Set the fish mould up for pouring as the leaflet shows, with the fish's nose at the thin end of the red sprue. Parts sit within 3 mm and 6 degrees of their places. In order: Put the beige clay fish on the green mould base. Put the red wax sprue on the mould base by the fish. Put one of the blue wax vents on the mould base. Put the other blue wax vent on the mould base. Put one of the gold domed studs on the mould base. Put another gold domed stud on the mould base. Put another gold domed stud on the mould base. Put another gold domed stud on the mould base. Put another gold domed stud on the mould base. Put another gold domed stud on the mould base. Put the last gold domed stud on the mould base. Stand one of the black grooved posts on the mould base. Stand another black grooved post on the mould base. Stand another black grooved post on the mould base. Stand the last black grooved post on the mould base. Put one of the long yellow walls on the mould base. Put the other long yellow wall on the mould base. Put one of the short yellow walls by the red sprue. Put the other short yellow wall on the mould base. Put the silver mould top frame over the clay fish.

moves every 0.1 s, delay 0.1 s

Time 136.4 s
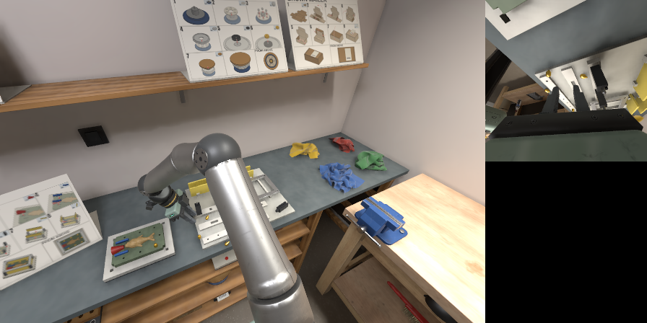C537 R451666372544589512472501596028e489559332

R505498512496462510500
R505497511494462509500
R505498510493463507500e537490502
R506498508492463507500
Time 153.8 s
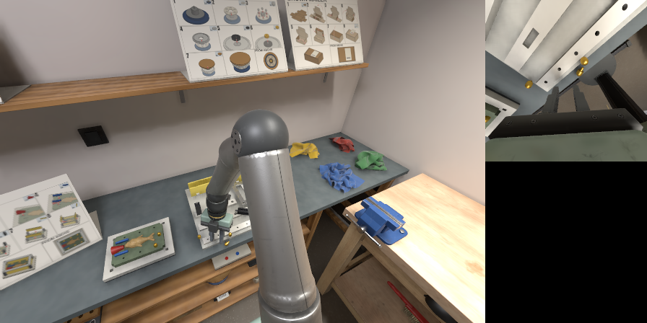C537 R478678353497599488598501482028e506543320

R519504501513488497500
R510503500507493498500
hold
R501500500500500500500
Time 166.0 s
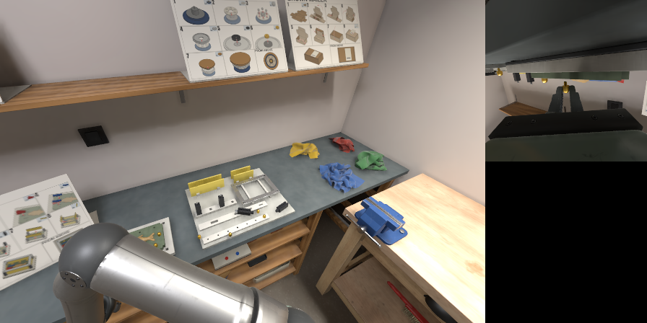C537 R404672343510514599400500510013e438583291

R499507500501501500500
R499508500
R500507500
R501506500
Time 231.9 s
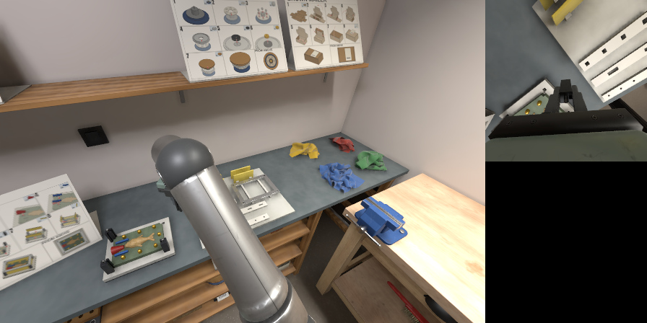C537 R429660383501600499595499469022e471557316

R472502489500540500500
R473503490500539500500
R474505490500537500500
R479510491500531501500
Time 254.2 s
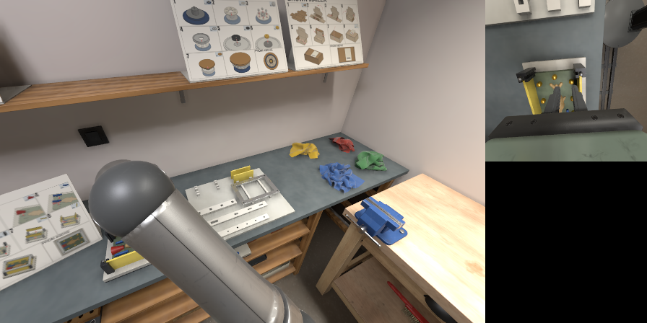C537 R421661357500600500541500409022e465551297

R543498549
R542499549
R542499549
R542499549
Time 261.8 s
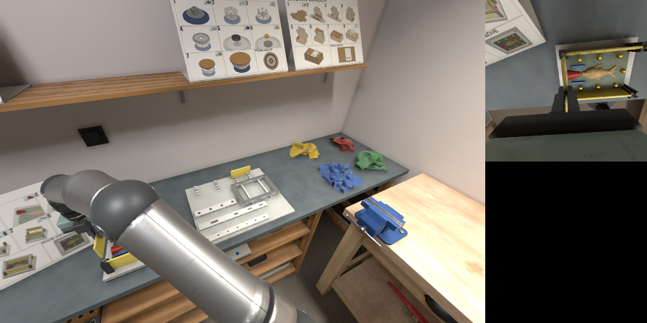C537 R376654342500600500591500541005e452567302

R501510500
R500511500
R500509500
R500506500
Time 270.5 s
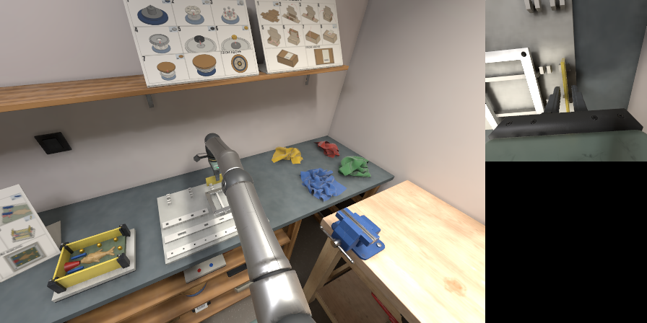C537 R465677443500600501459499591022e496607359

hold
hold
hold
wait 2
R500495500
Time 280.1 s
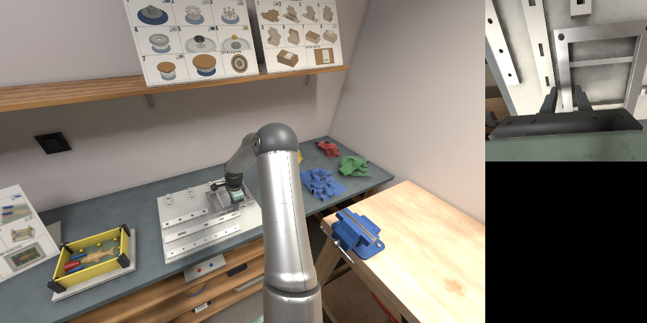C537 R490683399500600500459500591034e517560341

hold
R500500500500500500466
R500500500
hold
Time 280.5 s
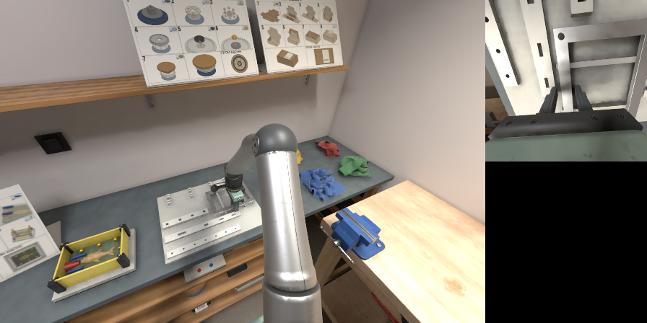C537 R490683399500600500459500591022e517560341

hold
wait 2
R496495498
R491490494
R480485487
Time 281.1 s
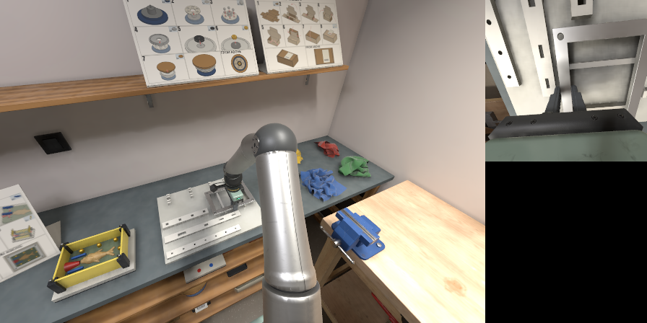C537 R489682398500600500460500591020e517560340

R468481480
R457482473
R450485468
R447486466
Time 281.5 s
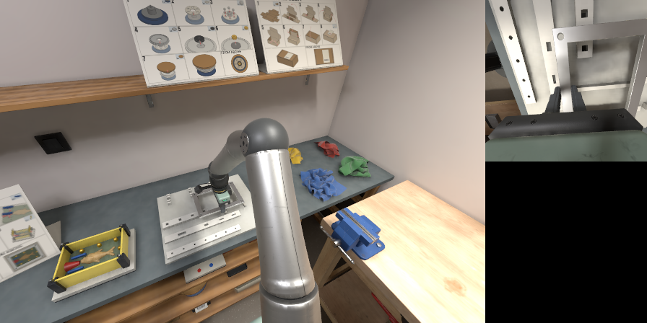C537 R474675388500600500460500591020e511554334

R446486466
R447487466e471493481
R447488466
R447487466
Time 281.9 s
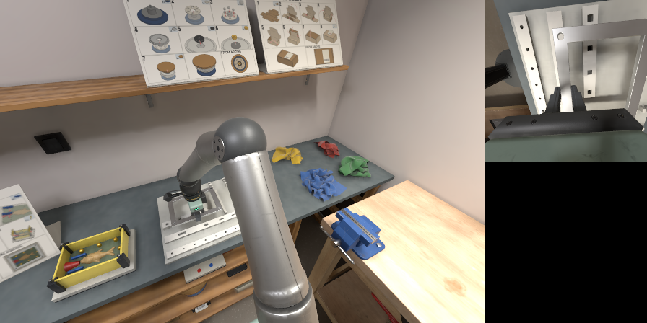C537 R447669371500600500460500591020e495549324

R447487466
R447488466
R447488465
R447489465
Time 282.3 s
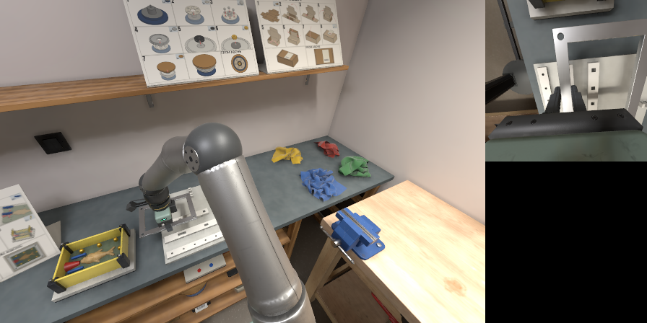C537 R426664357500600500460500591020e487549319

R446491466
R446493466
R446495465
R446497465501499501500
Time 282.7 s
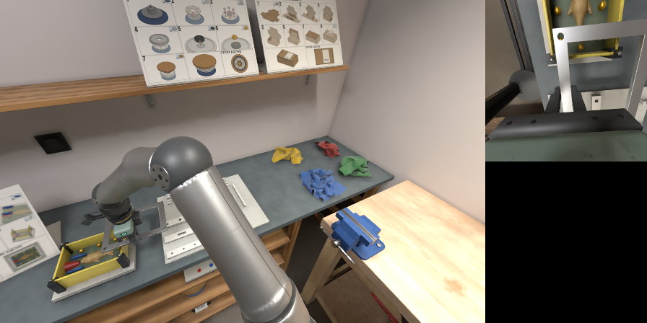C537 R399660340500600500460500591020e471554312

R447500466
R451502469
R457504472
R469505480
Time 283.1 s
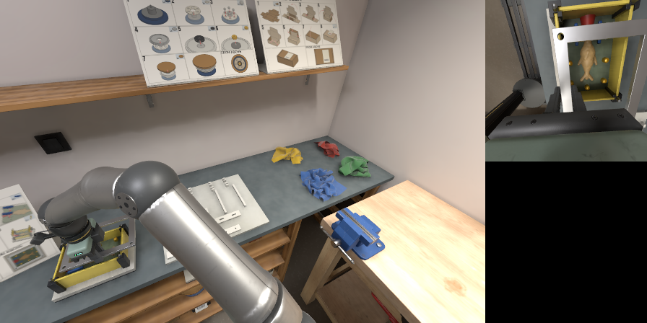C537 R380661327500600500459500591020e460561308

R481505488
R491502495
hold
hold
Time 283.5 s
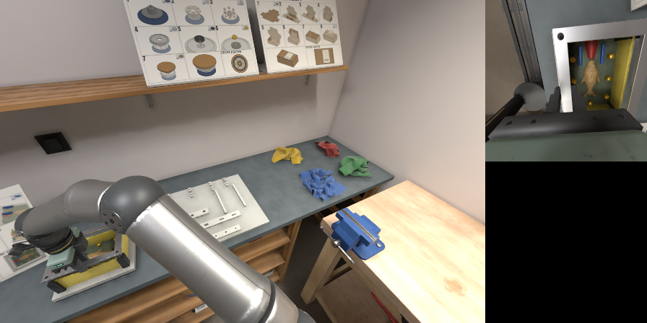C537 R372663322500600500459500591020e453568305

hold
hold
R500501500
R500504500
R500507500501501500500
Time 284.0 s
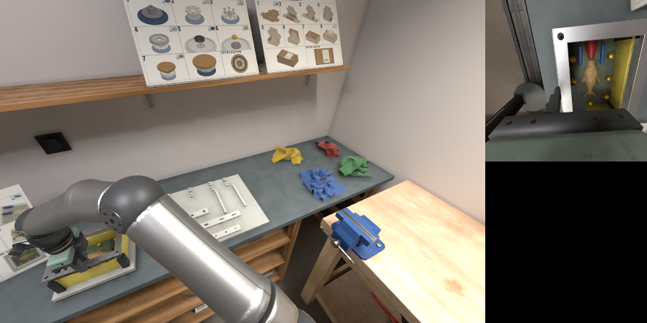C537 R372664322500600500459500591020e453568305

R500507500
R500507500
R500506500
R500505500
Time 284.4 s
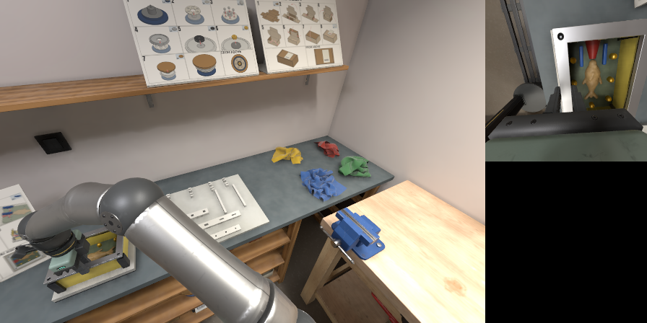C537 R372667322500600500460500591020e452569305

R500504500
hold
hold
hold
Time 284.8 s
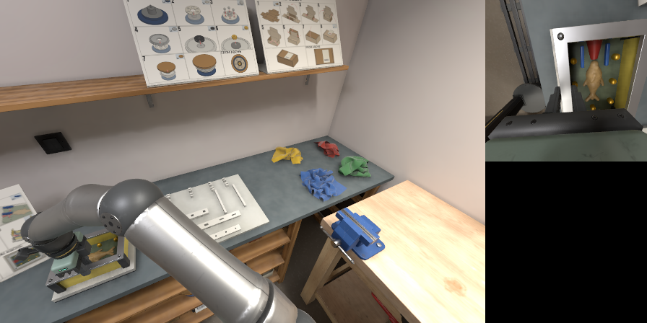C537 R372669322500600500460499591020e452570305

R500500500500500500510
R500500500500500500508
hold
hold
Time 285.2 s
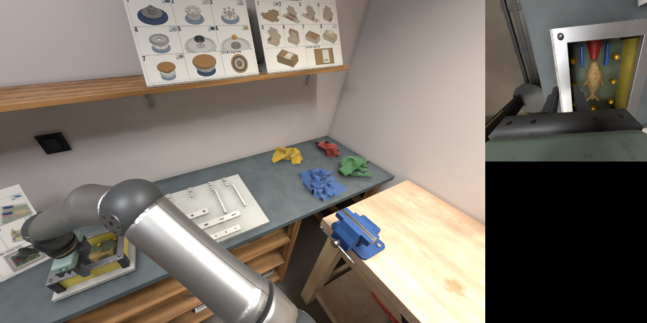C537 R372669322500600500460500591028e452570306

hold
hold
R500494500
R500486500500500500532
R500472500
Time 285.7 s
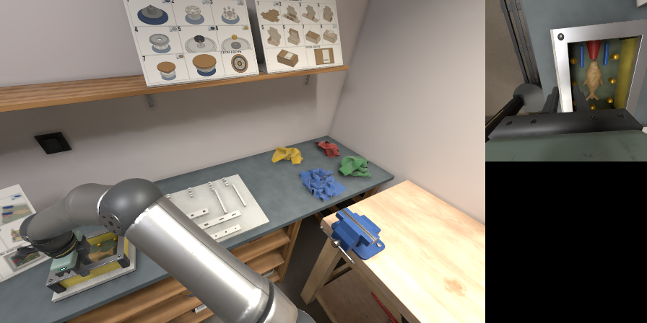C537 R372667322500600500460499591028e452569305

R500461500
R500453500
R500452500
R500460500
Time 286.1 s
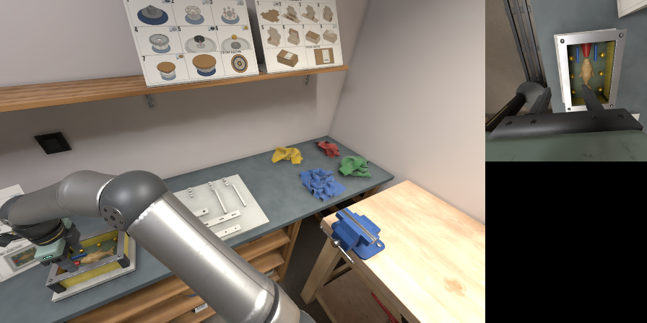C537 R372646322499600500459499591060e457562303

R500472500
R500486500
hold
hold
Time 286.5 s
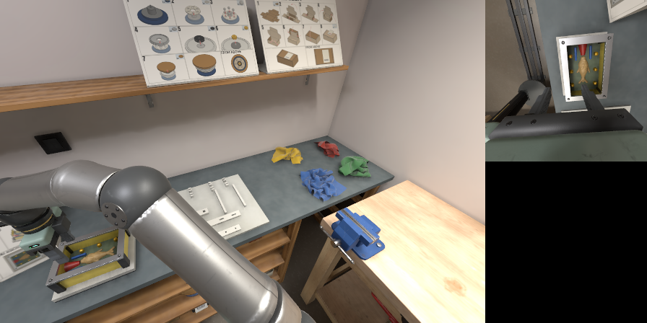C537 R372638322500600500460499591060e458560302

hold
hold
hold
hold
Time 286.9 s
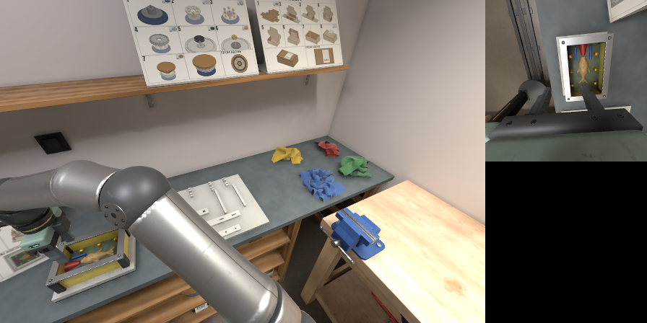C537 R372639322500600500460500591060e458560302

hold
hold
hold
hold
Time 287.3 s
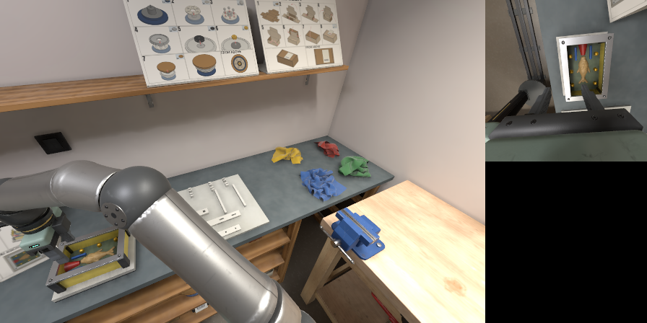C537 R372639322500600500460500591060e458560302

done
